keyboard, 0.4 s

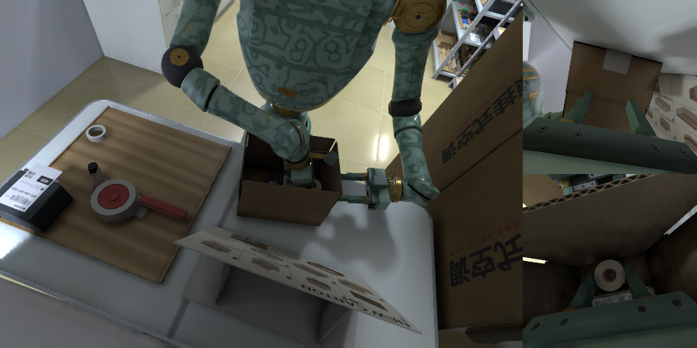R 222 646 413, 50 87 -4, -7 0 -100, 50. L 303 632 404, -97 21 11, -11 1 -99, 60. Base. Camera 723, 10 82 56, 99 -12 0

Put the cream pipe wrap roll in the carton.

R> d1 f13 x1
